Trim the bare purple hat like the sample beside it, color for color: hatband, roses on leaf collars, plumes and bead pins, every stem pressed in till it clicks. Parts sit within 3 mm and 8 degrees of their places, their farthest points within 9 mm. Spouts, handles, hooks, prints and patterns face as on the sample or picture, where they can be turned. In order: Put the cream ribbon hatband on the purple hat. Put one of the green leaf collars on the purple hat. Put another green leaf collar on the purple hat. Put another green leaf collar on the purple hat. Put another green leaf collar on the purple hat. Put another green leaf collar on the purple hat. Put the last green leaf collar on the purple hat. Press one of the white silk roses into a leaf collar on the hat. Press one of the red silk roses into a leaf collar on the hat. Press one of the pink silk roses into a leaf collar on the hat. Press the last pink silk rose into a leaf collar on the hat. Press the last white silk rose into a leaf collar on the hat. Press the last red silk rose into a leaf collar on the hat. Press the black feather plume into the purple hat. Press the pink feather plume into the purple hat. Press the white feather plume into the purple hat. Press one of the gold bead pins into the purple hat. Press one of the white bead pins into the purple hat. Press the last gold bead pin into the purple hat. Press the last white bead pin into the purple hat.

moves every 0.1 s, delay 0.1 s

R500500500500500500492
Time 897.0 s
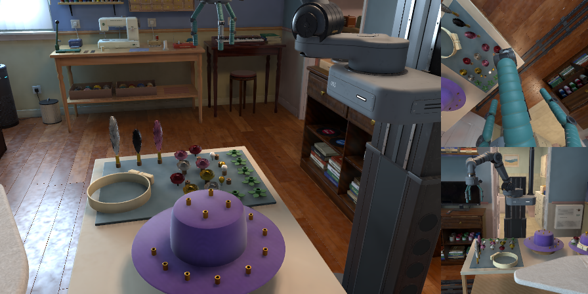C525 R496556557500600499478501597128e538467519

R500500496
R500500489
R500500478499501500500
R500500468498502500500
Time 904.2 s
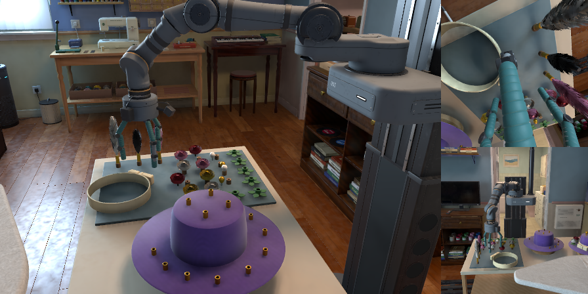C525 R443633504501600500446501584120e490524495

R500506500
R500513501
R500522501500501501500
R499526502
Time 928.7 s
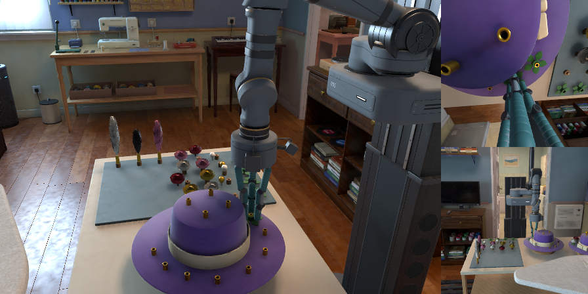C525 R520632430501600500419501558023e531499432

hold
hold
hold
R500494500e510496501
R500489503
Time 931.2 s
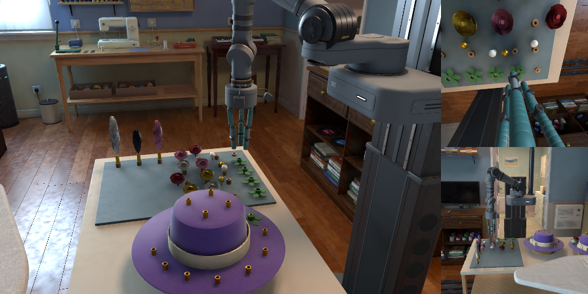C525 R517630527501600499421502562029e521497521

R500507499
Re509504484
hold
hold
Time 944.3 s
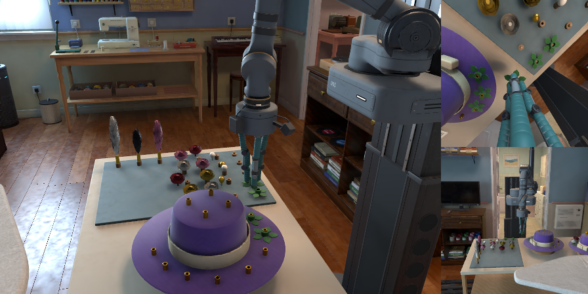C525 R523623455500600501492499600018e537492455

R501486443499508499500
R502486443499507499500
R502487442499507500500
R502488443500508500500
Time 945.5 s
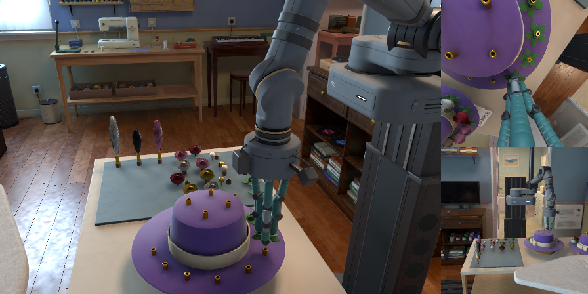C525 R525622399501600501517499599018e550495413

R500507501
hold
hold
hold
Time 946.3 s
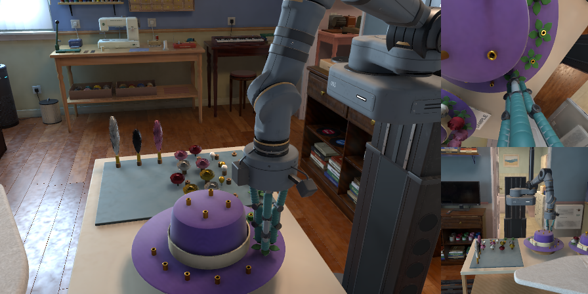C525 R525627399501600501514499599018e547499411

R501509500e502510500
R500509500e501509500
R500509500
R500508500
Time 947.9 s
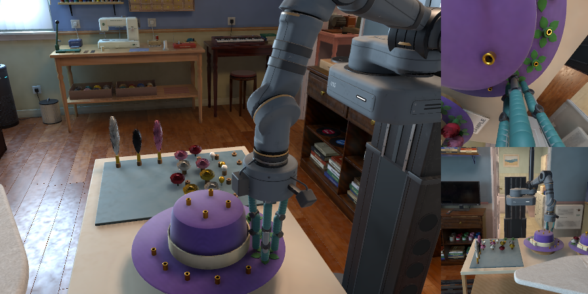C525 R525631399501600501514499599029e546504411

R500486513500499500500
R501486526500497500500
R500490541500495500500
R500495552500494500500
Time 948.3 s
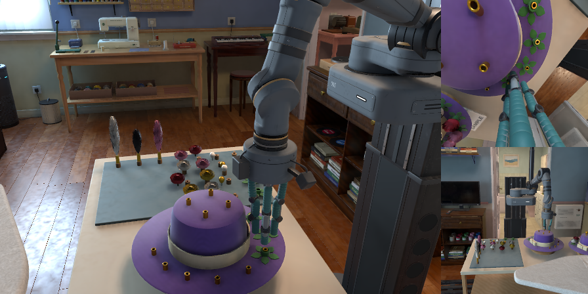C525 R525626407501600500510500599029e547498415

R499499558500493500500
R499502559500493500500
R500503558501493499500
R500503558501493499500
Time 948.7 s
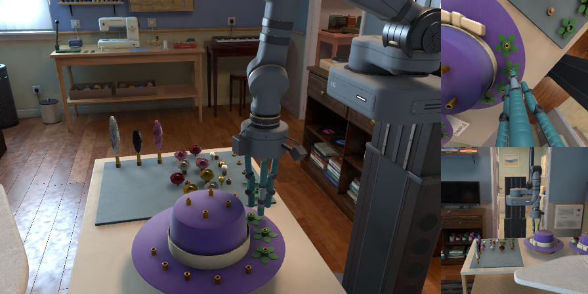C525 R525625432500600499500501600029e541494432

R500503558501492500500
R500503559500492500500
R500502559500493499500
R498502558500493499500
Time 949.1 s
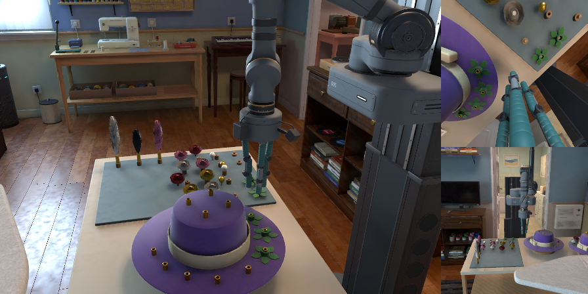C525 R525627457501600499489501599029e532493453

R500502558501493500500
R500502556501493500500e526508535
R499503549501494500500
R498503540500495500500
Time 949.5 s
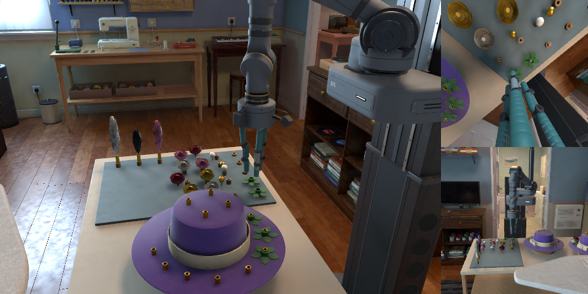C525 R525628481501600499479501598029e533495474

R499506534501496500500
R499509527501497500500
R500510515
R501510505
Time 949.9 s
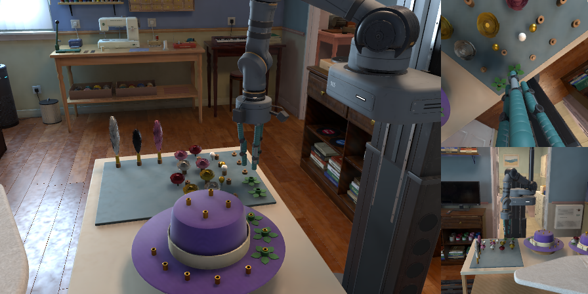C525 R525631495501600499473501596029e536499485

R500506500
hold
hold
hold
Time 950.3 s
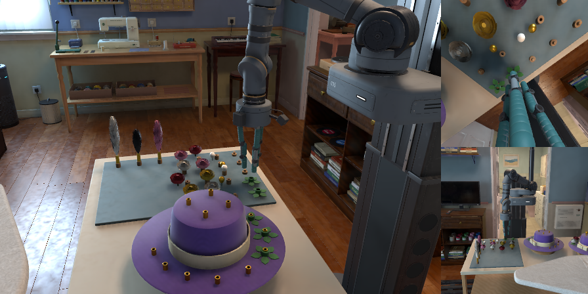C525 R525633495501600500473501596029e535501486

R500504500
R500509500
R500516500
R501520500
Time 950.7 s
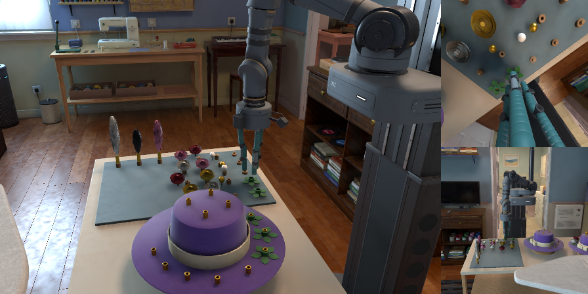C525 R525636495501600500473501596029e535503487

R501517500
R500511501500499501500
R500506500
R500504500
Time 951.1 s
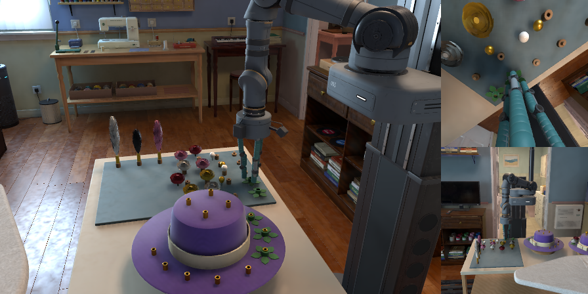C525 R525643495501600500472501596029e532510489

hold
R500500500
hold
R500500500500501500482
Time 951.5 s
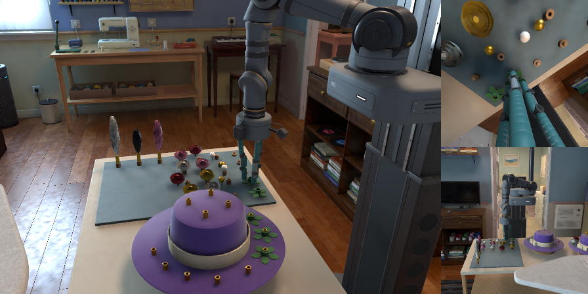C525 R525643495500600500472500596029e532510489

R500500500
hold
hold
hold
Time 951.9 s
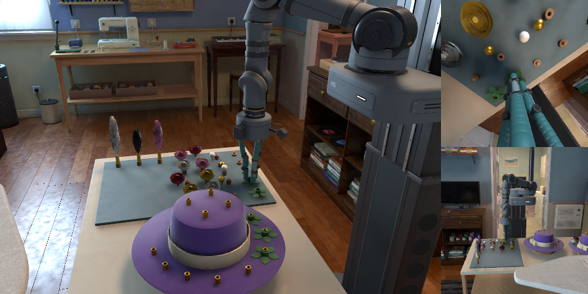C525 R525643495500600500473500596018e532510489

hold
hold
R500500500500500500490
hold
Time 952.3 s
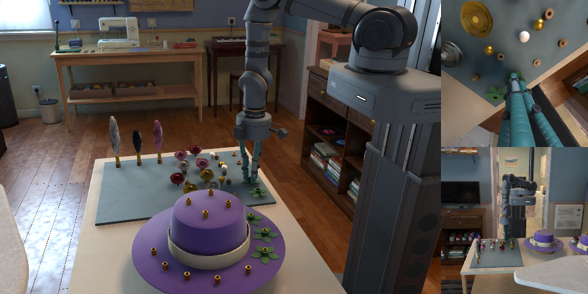C525 R525643495500600500473500596018e532510489

hold
hold
hold
R500494500e505495497
R500487498e507489493
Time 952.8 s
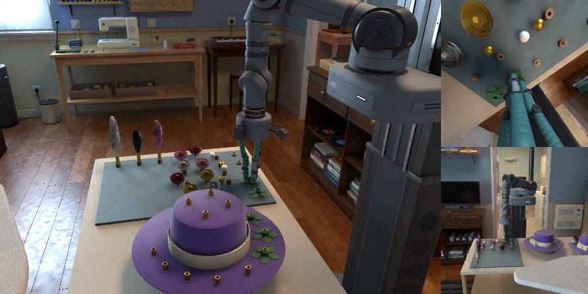C525 R525643495500600500473501596018e532510489

R500479489500501500500
R499474477500502500500
R496472462500504500500
R495473449500505499500
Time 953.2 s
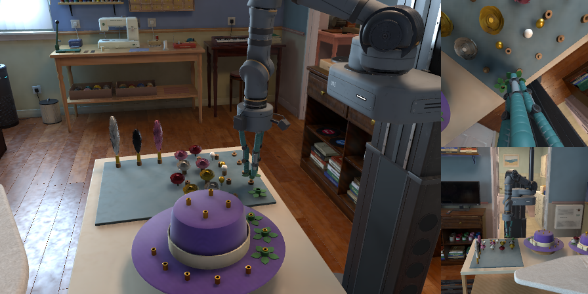C525 R525633488500600500475500597018e535502483

R495475443499506499500
R494477442499507500500
R495478442499507500500e512481451
R494478442499506500500
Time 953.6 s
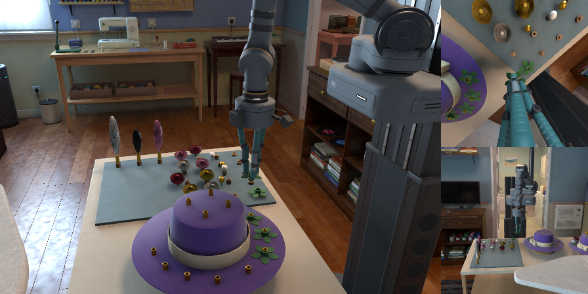C525 R522622464500600500485500599018e536491462

R495478441499506500500
R494478441499507500500
R494479442499507500500
R494478442499506500500
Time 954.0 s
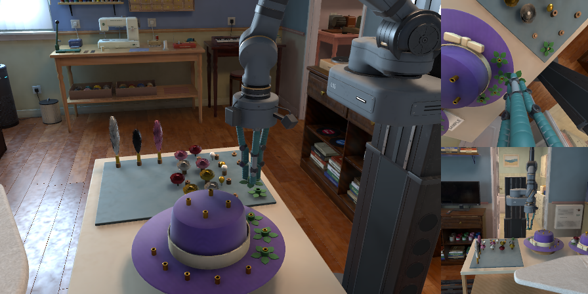C525 R520612438500600501494499600018e544484442

R494478442499506500500
R494479442499507500500
R494482441499507500500
R495487442499506500500
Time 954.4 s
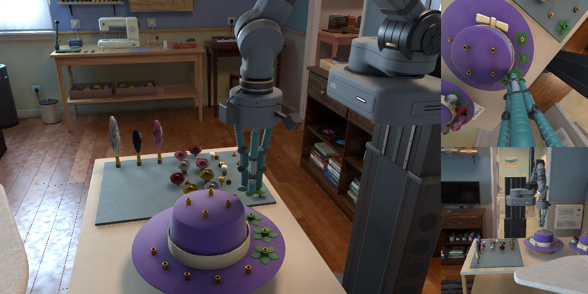C525 R518602413500600501504499600018e551481427

R495497448499505500500
R495508457499505500500
R496518469499504500500
R497524479
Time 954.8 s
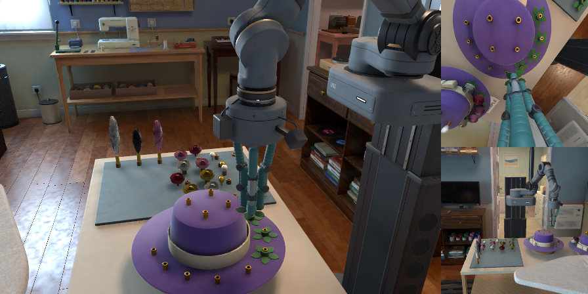C525 R516603392501600502512498599018e552486414

R497529486499501501500e494525487
R498531491499501501500
R499532495
R498531498
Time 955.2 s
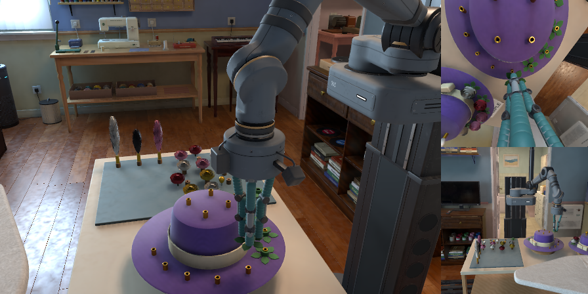C525 R516615386501600501514499599018e548496408

R499524500
R500516500
R500507500
R500502501
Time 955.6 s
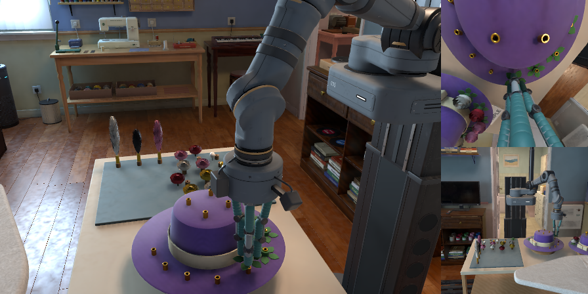C525 R516625386501600501514499599018e546503406

hold
hold
R500503499
R500507499
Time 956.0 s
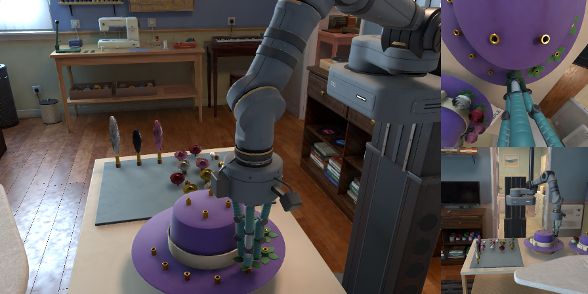C525 R516625386500600501514499599018e545504406

R500509500
R500508500499500500500
R500507500
R500508500
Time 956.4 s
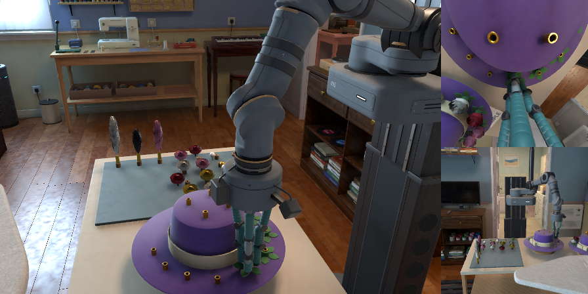C525 R516628385501600500514500599018e545506405

R500508500
R500508500
R500507500
R500506500
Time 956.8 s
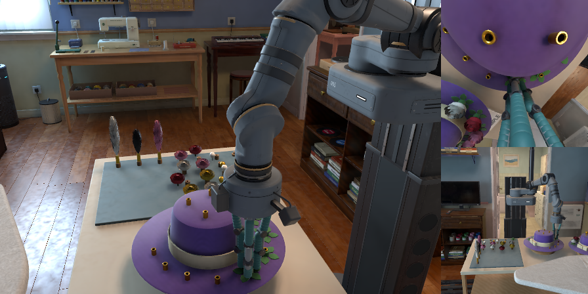C525 R516632386501600500514500599018e544509405

R500505500
hold
hold
R500502500
R500500500500500500511
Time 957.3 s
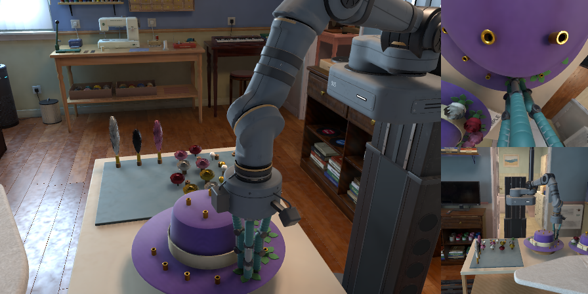C525 R516632386500600500514500599018e543509404

hold
R500499500
hold
hold
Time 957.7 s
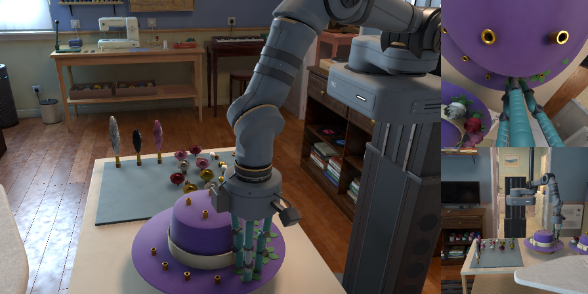C525 R516632386500600500514500599029e544509404

hold
R500495500
R500487500
R500475502
R501465504
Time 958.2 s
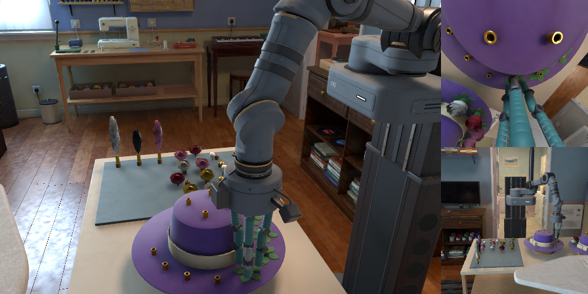C525 R516629385500600500514500599029e544507405

R502455511500499499500
R504452521500497499500
R505461536500496500500
R508476548501494499500e511475530
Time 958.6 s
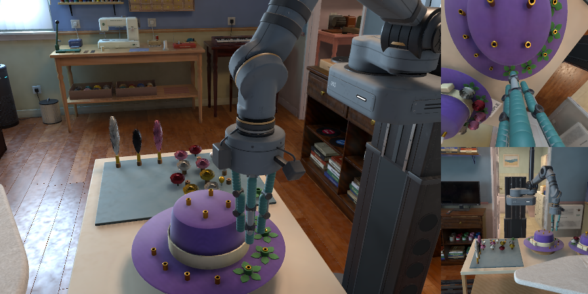C525 R516611390500600499512501599029e549491411

R508494555501493499500
R508508558501492499500
R508516558501492499500
R508519557501493500500
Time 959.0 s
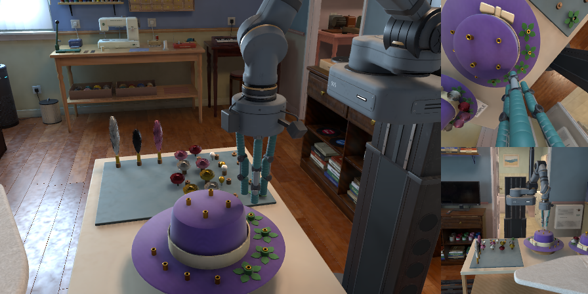C525 R520606413500600499502501600029e551483425

R509520557501493500500
R509520557501493500500
R508519556501493500500
R508519557501492499500e487512542
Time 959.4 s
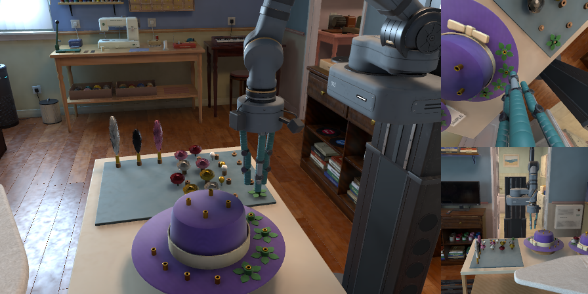C525 R523615438500600499491501600029e544485440

R508519556501492499500
R508519554501493500500e494516544
R507517547501494500500
R506515539501495500500
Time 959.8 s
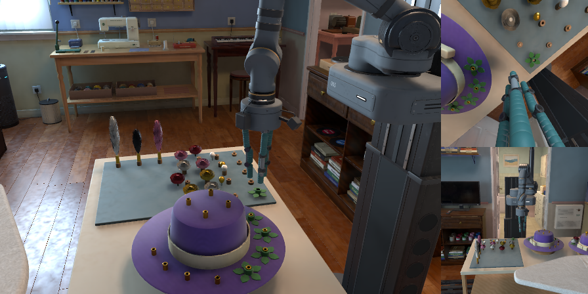C525 R527623462501600499480501598029e539491459

R504515532501496500500
R503515526500497500500
R501514515500498500500
R499512505
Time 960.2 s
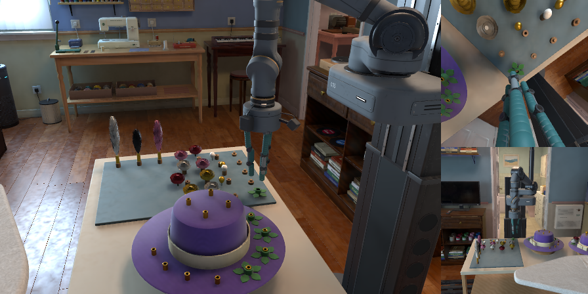C525 R529630477501600499474501596029e535497473

R499506500
Re517505490
hold
R500500500
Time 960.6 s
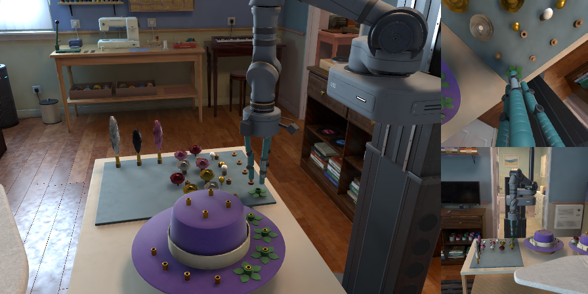C525 R529633478501600500473501596029e535500474

R500501500
R500504500
R500508500
R501515501
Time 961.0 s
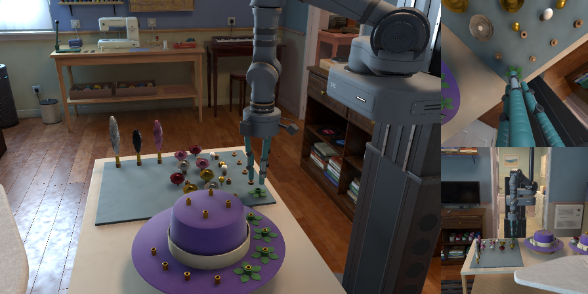C525 R529634478501600500473501596029e536501474

R501520501
R501518500
R500512500
R500506500
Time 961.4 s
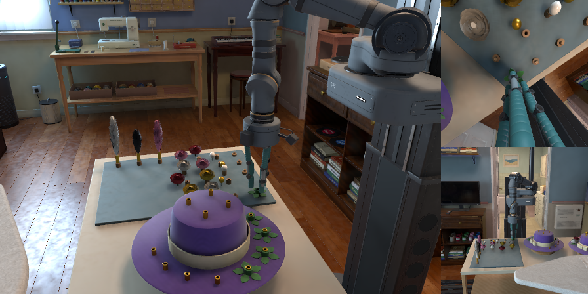C525 R529641478501600499473501596029e534508476

R500503500
hold
hold
R500499500500500501482
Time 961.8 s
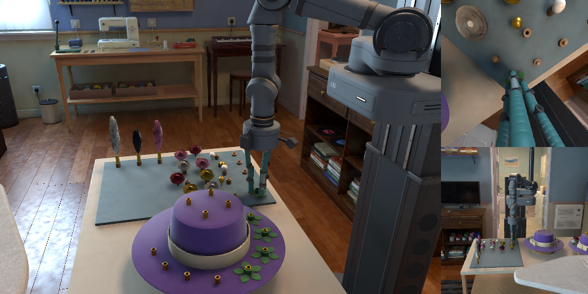C525 R529643478501600499473501596029e534510476

Re512501495
R500500500500500500500
Re512502494
Re512502494
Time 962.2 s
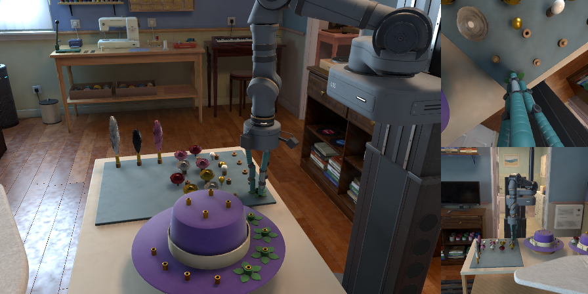C525 R529643478500600500473500596019e534510476

Re508502496
Re505501498
Re504501498
R501500499500500500490
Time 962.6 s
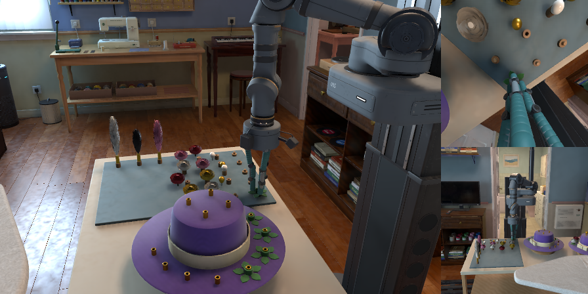C525 R529643478500600500473500596017e536510475

hold
hold
hold
hold
R501495500
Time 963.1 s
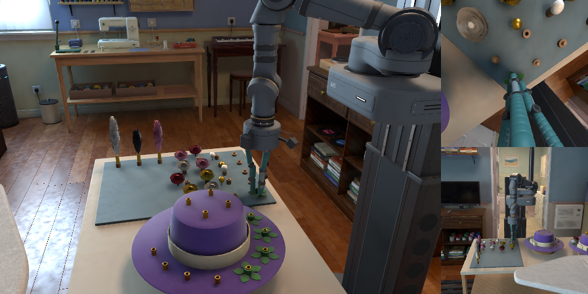C525 R529643478500600500473500596017e536510475

R501488499
R500476498e512479492
R498466496
R497457488500501500500
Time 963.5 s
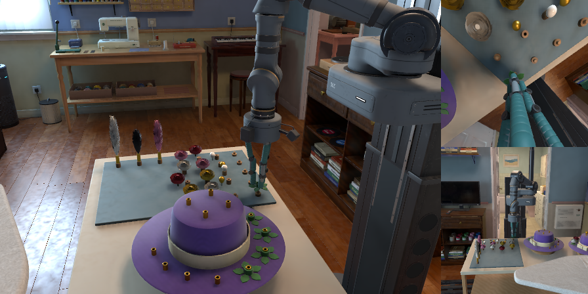C525 R529635478500600500473500596017e538505473

R494453478500502499500
R490456466500503499500
R487463457499504499500
R486472450499504500500
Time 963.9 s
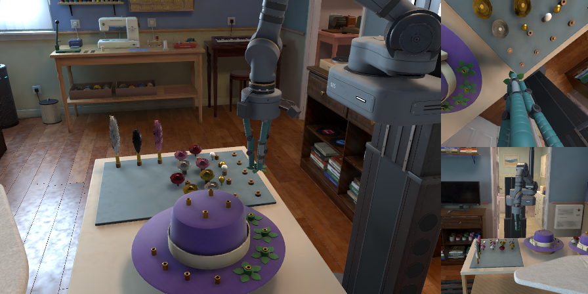C525 R526616467500600500476500597017e545488462

R484479446499504500500
R483484444499505500500
R483486444499505500500
R483487444499505500500
